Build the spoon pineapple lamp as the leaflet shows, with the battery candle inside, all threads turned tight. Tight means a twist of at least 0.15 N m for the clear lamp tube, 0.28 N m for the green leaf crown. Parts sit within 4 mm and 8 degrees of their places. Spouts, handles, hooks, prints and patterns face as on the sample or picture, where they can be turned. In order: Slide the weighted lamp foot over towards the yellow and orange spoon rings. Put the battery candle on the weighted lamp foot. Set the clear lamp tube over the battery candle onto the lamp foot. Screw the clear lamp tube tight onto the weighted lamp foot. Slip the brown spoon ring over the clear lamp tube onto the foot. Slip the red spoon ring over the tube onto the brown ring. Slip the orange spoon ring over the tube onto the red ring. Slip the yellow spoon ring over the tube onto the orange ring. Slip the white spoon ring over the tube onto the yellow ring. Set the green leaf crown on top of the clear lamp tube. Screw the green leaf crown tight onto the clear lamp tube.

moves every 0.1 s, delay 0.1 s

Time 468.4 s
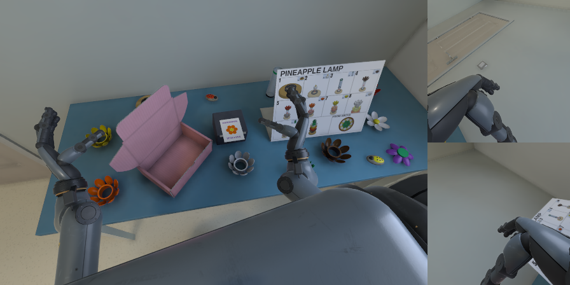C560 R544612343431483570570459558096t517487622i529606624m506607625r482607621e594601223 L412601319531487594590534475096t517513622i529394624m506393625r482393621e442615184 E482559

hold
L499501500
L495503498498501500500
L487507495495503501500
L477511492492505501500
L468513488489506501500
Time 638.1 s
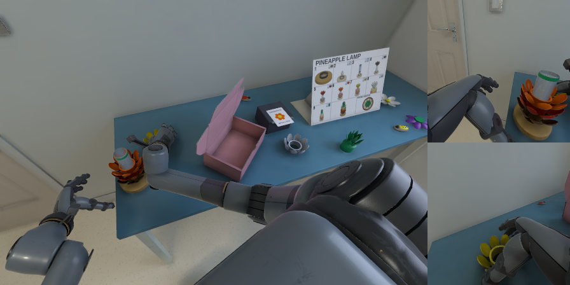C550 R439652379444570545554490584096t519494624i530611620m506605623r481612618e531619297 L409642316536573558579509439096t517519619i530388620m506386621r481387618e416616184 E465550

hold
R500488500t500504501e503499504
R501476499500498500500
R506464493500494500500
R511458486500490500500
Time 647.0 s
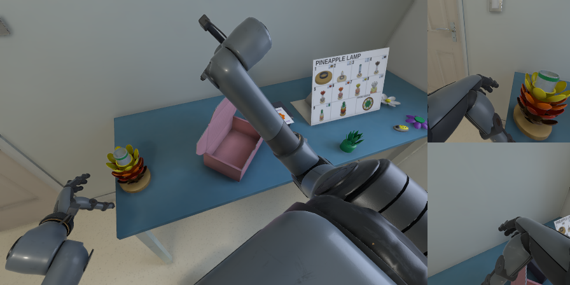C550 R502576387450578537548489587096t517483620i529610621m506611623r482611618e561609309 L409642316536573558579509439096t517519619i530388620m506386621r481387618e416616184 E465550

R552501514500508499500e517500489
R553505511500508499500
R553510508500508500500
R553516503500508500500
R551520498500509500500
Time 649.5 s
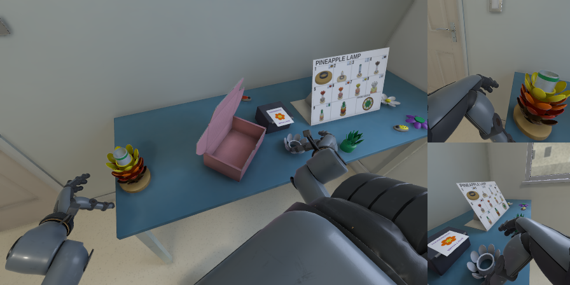C550 R583638362480574564591490540096t517483620i529610621m506611623r482611618e575610232 L409642316536573558579509439096t517519619i530388620m506386621r481387618e416616184 E465550

hold
R497509509e509499509
R495518516500499500500e511503517
R494522520e503508519
R494521519e495511518
R494517515e493509515
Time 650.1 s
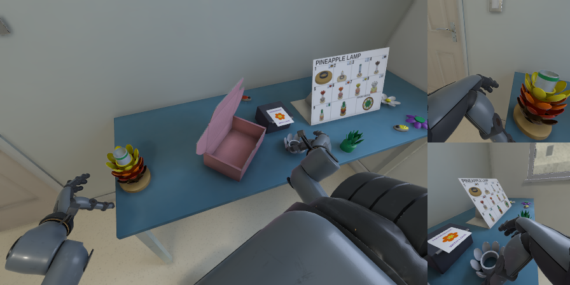C550 R582644367480574564591490540096t517483620i529610621m506611623r482611618e577611237 L409642316536573558579509439096t517519619i530388620m506386621r481387618e416616184 E465550

R496514511e495507511
R497511509
R498509507
R498504504
R499501501
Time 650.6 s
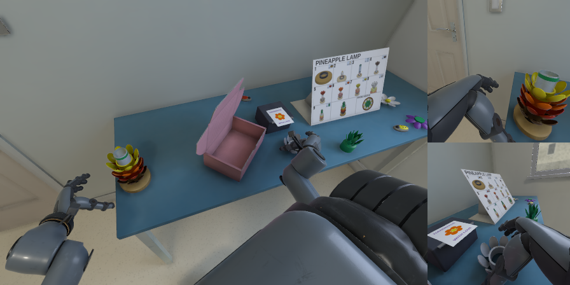C550 R579651374480574564591490541096t517483620i529610621m506611623r482611618e575615244 L409642316536573558579509439096t517519619i530388620m506386621r481387618e416616184 E465550

hold
hold
hold
Rt501508503m500495501
Rt500506502
Rt501510503m500495501
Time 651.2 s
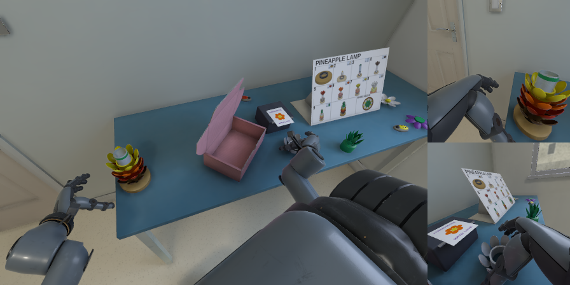C550 R579652374480574564591490541096t518486621i529610621m506609623r482611618e574616244 L409642316536573558579509439096t517519619i530388620m506386621r481387618e416616184 E465550

Rt501509503m500495501
Rt501508502m500495501
Rt501506501m500495500
Rm500495501
Rt501509501
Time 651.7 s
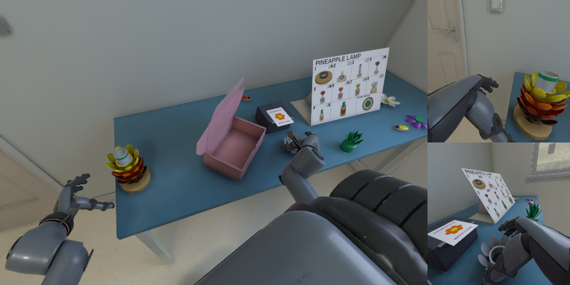C550 R579652374480574564591490541095t519495624i529610621m506603624r482611618e574616244 L409642316536573558579509439096t517519619i530388620m506386621r481387618e416616184 E465550

Rt501511502
Rt501511501
Rt501511501m500495500
hold
R500498500
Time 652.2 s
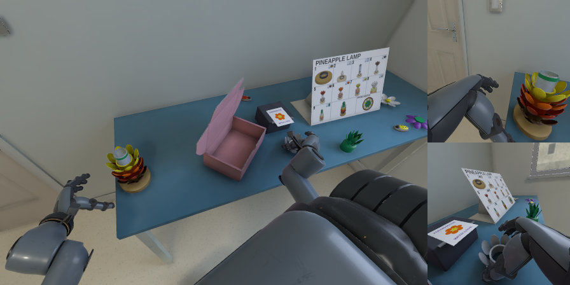C550 R579652374480574564591490541091t520500624i529610621m506606624r482611618e574616244 L409642316536573558579509439096t517519619i530388620m506386621r481387618e416616184 E465550

R500488500
R500474500500499500500
R499460502500498500500e518490502
R498450504500497500500e523488506
R495446507500496500500e523488512
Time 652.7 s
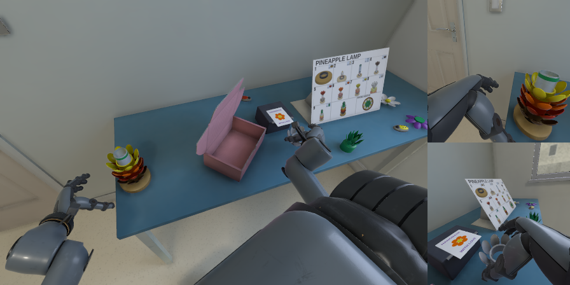C550 R579639374479574564590490542091t520501625i529610621m506607624r482611618e578613244 L409642316536573558579509439096t517519619i530388620m506386621r481387618e416616184 E465550

R492447510500495500500e522489517
R489447513500495500500e521490524
R486449515500494500500e518491529
R483450517500493500500e515491534
R481451520500493500500e513490539
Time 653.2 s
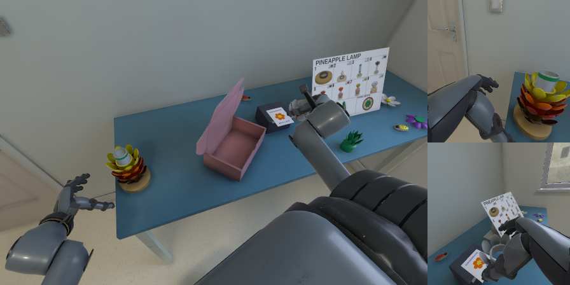C550 R573611381472574561586490551091t520501625i529610621m506607624r482611618e590608255 L409642316536573558579509439096t517519619i530388620m506386621r481387618e416616184 E465550

R477453522500492499500e510490543
R474457522500492499500e507489544
R471459522500491500500e504487545
R468461522500490500500e501485545
R464464521501489500500e498484544
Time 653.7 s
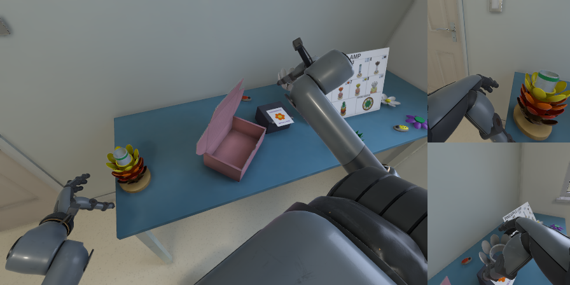C550 R559588392463575556577490564091t520501625i529610621m506607624r482611618e594602278 L409642316536573558579509439096t517519619i530388620m506386621r481387618e416616184 E465550

R460468519501489500500e496484541
R456471516500488500500e494483539
R453475513500486500500e492483535
R451481509500485500500e491485530
R448485504500485501500e490487526
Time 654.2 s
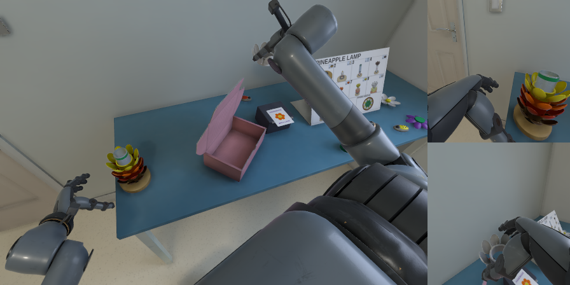C550 R536572401452575546560490579091t521501625i529610621m506607624r482611618e592593299 L409642316536573558579509439096t517519619i530388620m506386621r481387618e416616184 E465550

R447491498501485501500e489490522
R447496494501485500500
R447501489500485500500
R448505485500485501500
R450509481500486501500
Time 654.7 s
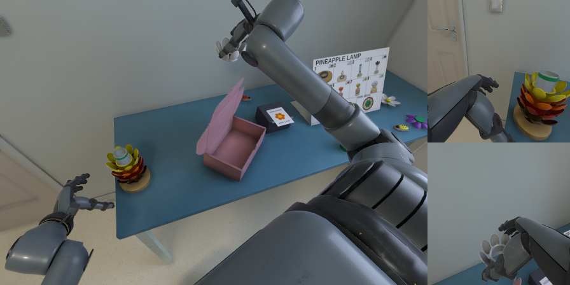C550 R507569398441575531536490593091t521501625i529610621m506607624r482611618e586587311 L409642316536573558579509439096t517519619i530388620m506386621r481387618e416616184 E465550

R452512479500486500500e490502507
R453515477500487500500e491503506
R455517476500487501500e489506505
R456520475500487501500e488509503
R457521474500488501500e487510503
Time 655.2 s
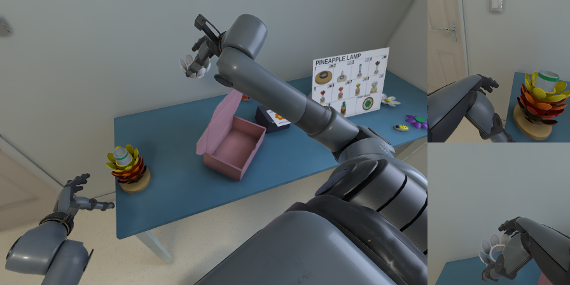C550 R481577385435575516512490599091t521501625i529610621m506607624r482611618e580589316 L409642316536573558579509439096t517519619i530388620m506386621r481387618e416616184 E465550

R458523473500488500500e486511502
R459524472500488500500e485511502
R460525472500489500500e485512501
R462526472500489500500e484513500
R463526472500489501500e483513499
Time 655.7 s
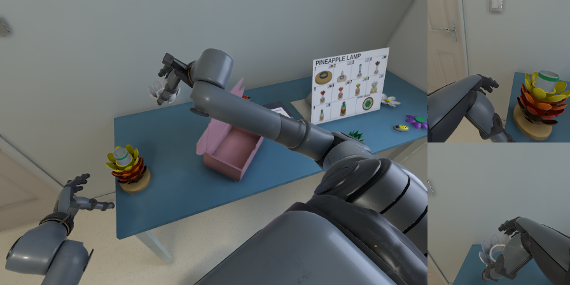C550 R459590370434575502491490599091t521501625i529610621m506607624r482611618e572595317 L409642316536573558579509439096t517519619i530388620m506386621r481387618e416616184 E465550

R464526472500490501500e483513498
R468524473499490500500
R472520476499491500500
R479514480500493500500
R485509484500496500500
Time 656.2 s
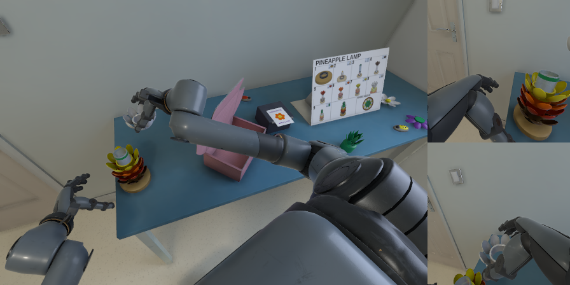C550 R442603356434574489473490596091t521501625i529610621m506607624r482611618e563601316 L409642316536573558579509439096t517519619i530388620m506386621r481387618e416616184 E465550

R493504491
R498501497500499501500
hold
R501500500500500500500
hold
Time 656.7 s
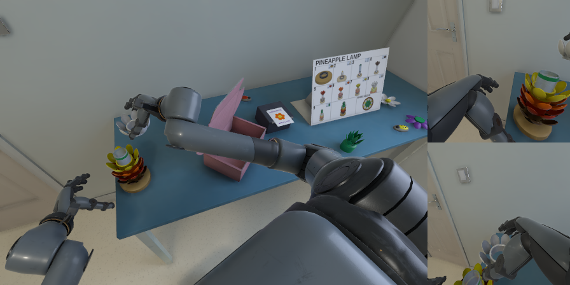C550 R439604352434574487470490595091t521501625i529610621m506607624r482611618e561603316 L409642316536573558579509439096t517519619i530388620m506386621r481387618e416616184 E465550

hold
hold
R492501490500500499500
R485502479501499498500
R480503472502499498500e482506501
R479504471501499498500
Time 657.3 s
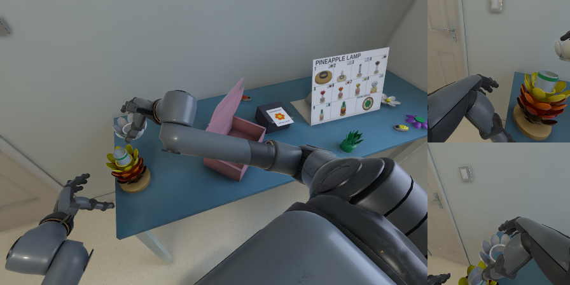C550 R436605348435575488470490595091t521501625i529610621m506607624r482611618e558605315 L409642316536573558579509439096t517519619i530388620m506386621r481387618e416616183 E465550

R482504474501498498500
R486505480501498498500
R491508488
R496512494
R499512498
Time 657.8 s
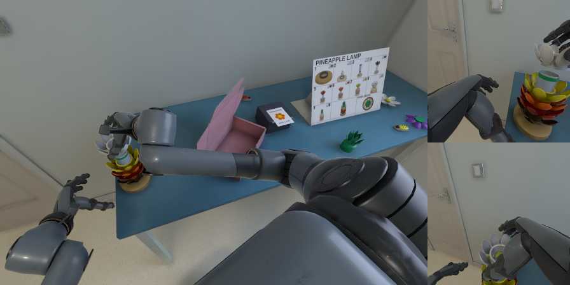C550 R427608336438578488468489594091t521501625i529610621m506607624r482611618e550608314 L409642316536573558579509439096t517519619i530388620m506386621r481387618e416616184 E465550

R501511500
R501510500
R500509500
R500506500
hold
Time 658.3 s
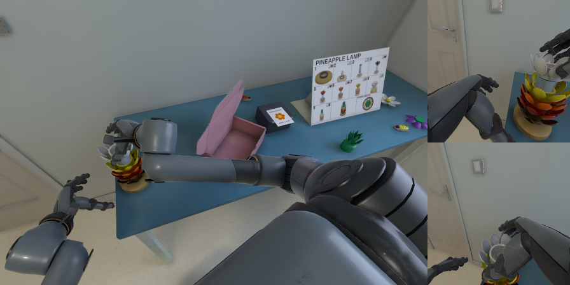C550 R427613336438577488467489594091t521501625i529610621m506607624r482611618e551609312 L409642316536573558579509439096t517519619i530388620m506386621r481387618e416616184 E465550

hold
hold
hold
hold
hold
R501505500
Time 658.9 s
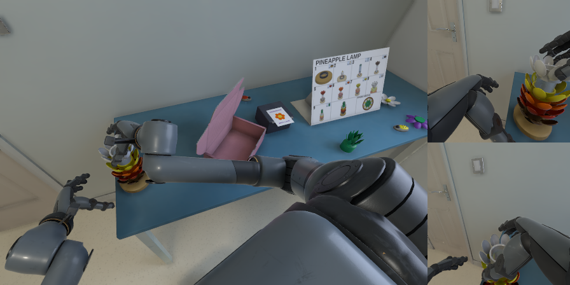C550 R427614336438577488468489594091t521501625i529610621m506607624r482611618e551609312 L409642316536573558579509439096t517519619i530388620m506386621r481387618e416616184 E465550

R501511499499500499500
R501512499e504499499
R500509499499499500500e504499500
R500508499
R501507499
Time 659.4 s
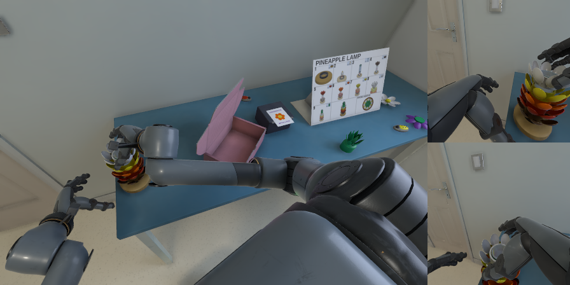C550 R428619336438578486467490594090t521502625i529610621m506608623r482611618e552610312 L409642316536573558579509439096t517519619i530388620m506386621r481387618e416616184 E465550

R501504499
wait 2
R500500500
Rt500505500m500493501
Rt500502500m500498500
Rt500499500m500501500
Rt500499500i500502499m500501499r500502499
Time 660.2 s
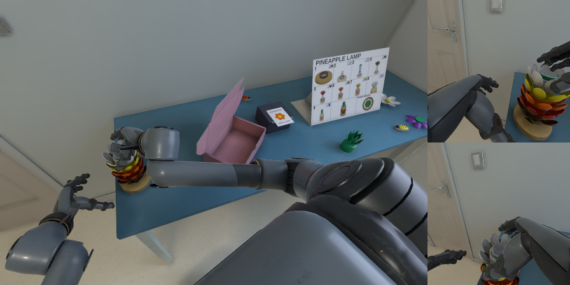C550 R428620336438578486467490594091t521502624i529610621m506608623r482611618e553610311 L409642316536573558579509439096t517519619i530388620m506386621r481387618e416616184 E465550

Rt500498501i500503499m500502499r500503498
Rt500500501i500504498m500502498r500504498
Rt500493499i501506496m500506496r499506496
Rt498481493i501508494m500511493r499509494
Rt498477492i501512490m500512492r499511491
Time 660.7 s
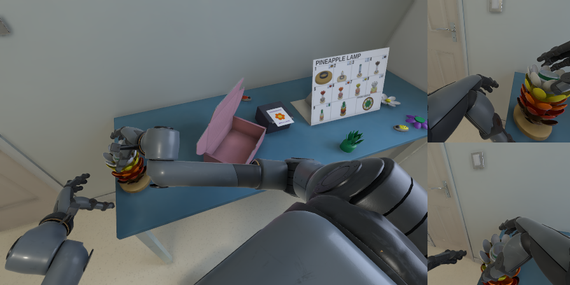C550 R428620336438578486467490594096t520499625i530614619m506612621r481616616e553610311 L409642316536573558579509439096t517519619i530388620m506386621r481387618e416616184 E465550

Rt498476488i502514489m500512491
Rt498480487i501509492r499507494
Rm500507495r499505496
hold
Rt500497497m500503498
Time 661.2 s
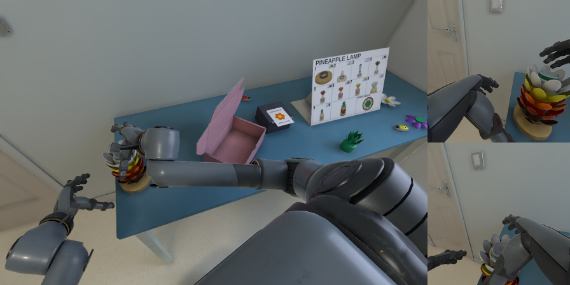C550 R428620336438578486467490594096t517466609i532629607m506628610r480629605e553610311 L409642316536573558579509439096t517519619i530388620m506386621r481387618e416616184 E465550

Rr500501499
hold
R503496500t500505503i499496504m500494505r501495504
R510487502t500508507i499490508m500489509r501489509
R518478506500501499500t500512509i499488509m500488509r501489510
R523472511501504498500t500512508i499488509m500488509r501489509
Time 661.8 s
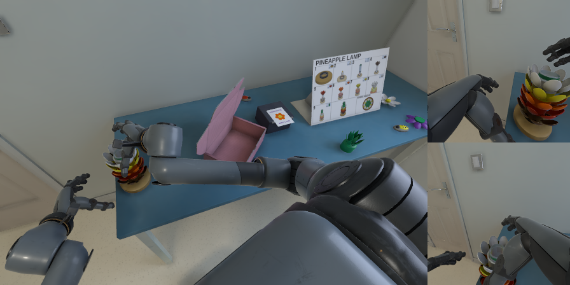C550 R431617336438578486467490594096t517469611i531623612m506624614r480623610e554609311 L409642316536573558579509439096t517519619i530388620m506386621r481387618e416616184 E465550

R525469518501507496500t500511506i499489508m500488508r501488508
R527469527501509494500i499489507m500488507r501486507e508483515
R529470532501509494500i499487506m500487504r501487504e509480516
R532471534501509494500t500502501i499486504m500487502r501488502e511480514
R534472533501508494500t500504502m500489500r501489500
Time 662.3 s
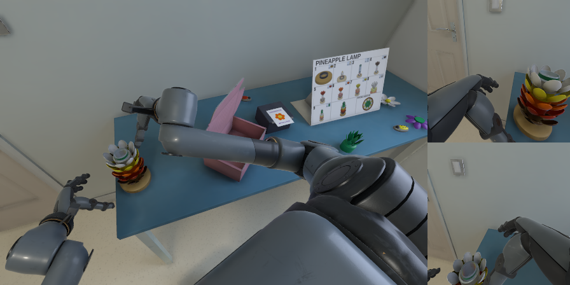C550 R446601350444583496480491597096t517482619i529605624m506604625r482604621e560602317 L409642316536573558579509439096t517519619i530388620m506386621r481387618e416616184 E465550

R535474532501508494500t500505503i499494501m500495500r500495500
R537475531501508494500t499509503i500496500m500496500r500496500
R538476529500508494500t499513503
R541478528500509494500t500509502i500501500m500499500
R543481526500509494500t500505502i500499500m500498500e518483502
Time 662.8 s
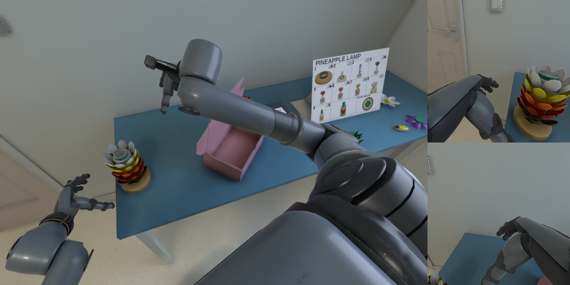C550 R465588367453588504493492599085t517493623i528594625m506595625r483595621e567593322 L409642316536573558579509439096t517519619i530388620m506386621r481387618e416616184 E465550

R545482524500509494500t500497500i500499500m500499500e520484499
R547483522500509495500t500501499e520486496
R548486520499509495500m500501500
R549489518499510495500t500504500
R550491516499510495500i500498500m500499500
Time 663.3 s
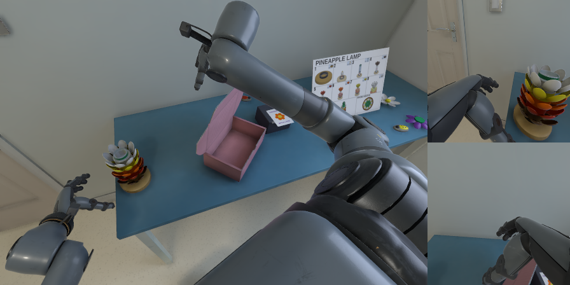C550 R491579379463592510509493599080t517497624i528594625m506594625r483595621e577586320 L409642316536573558579509439096t517519619i530388620m506386621r481387618e416616184 E465550

R552494513499510495500t500501500i500501500m500500499
R552496510499510495500t500503500i500499500m500499500
R553499508498511496500t500501500i500501500m500501500
R554501507498511496500
R553504505498510496500t500499500
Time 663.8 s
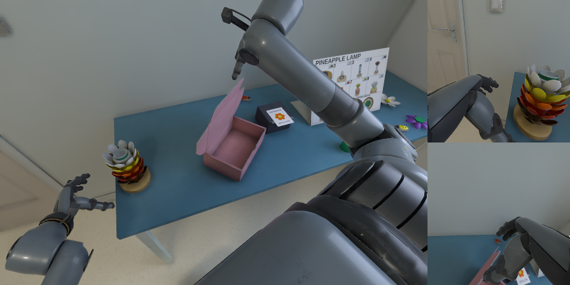C550 R520577385473595514528494596077t517500624i528594625m506594624r483595621e587585313 L409642316536573558579509439096t517519619i530388620m506386621r481387618e416616184 E465550

R553506502498510496500
R554508500498511496500e515504478
R554510499498512496500
R554512498498512497500
R553514497498511497500
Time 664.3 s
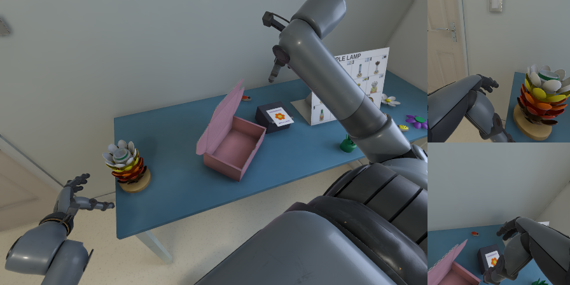C550 R549581386481597515546495589079t517499624i528594625m506595624r483595621e594588301 L409642316536573558579509439096t517519619i530388620m506386621r481387618e416616184 E465550

R552515496498511497500
R551516495498511497500
R550518495497511497500e508504477
R551520494497512497500e508502478
R550521494497512498500e506504479
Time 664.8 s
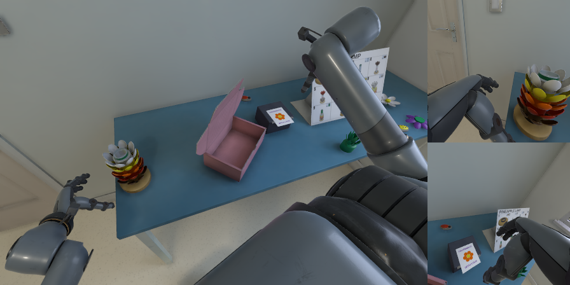C550 R577590383489598513563497578079t517499624i528594625m506595624r483595621e598592289 L409642316536573558579509439096t517519619i530388620m506386621r481387618e416616184 E465550

R549522493497512498500e504505480
R548523493498512498500e503504482
R548525493498512498500e502503483
R547526493497512498500e502502487
R547528493496513498500e501501490
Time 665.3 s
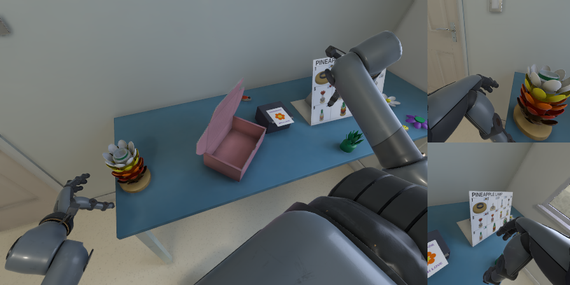C550 R603602379494599511578498562079t517499624i528594625m506595624r483595621e600594278 L409642316536573558579509439096t517519619i530388620m506386621r481387618e416616184 E465550

R546529493496513498500e501501493
R544530494497513498500e500501496
R543532494497514498500e499502499
R538532495496514498500e499501504
R531531497496513499500e498501508
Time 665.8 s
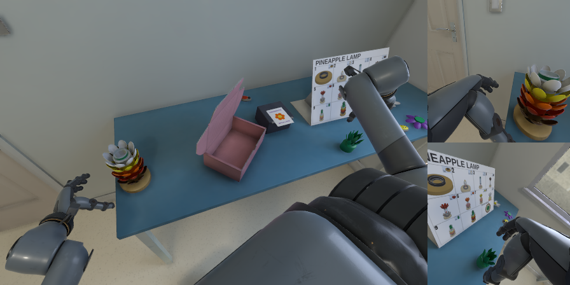C550 R627619376499600504591499541079t517499624i528594625m506595624r483595621e600595275 L409642316536573558579509439096t517519619i530388620m506386621r481387618e416616184 E465550

R522527499497511499500
R511522500498507499500
R504516500499504499500
hold
hold
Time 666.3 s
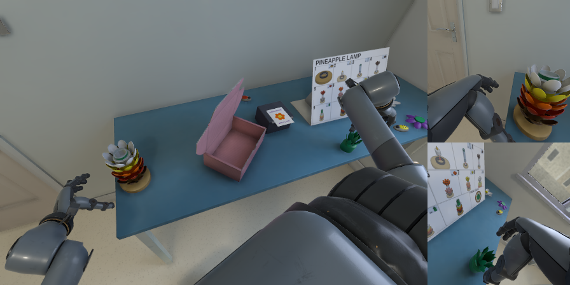C550 R636631375500600500596500527079t517499624i528594625m506595624r483595621e599596279 L409642316536573558579509439096t517519619i530388620m506386621r481387618e416616184 E465550

R499500499
hold
R500500500
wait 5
R500499499
hold
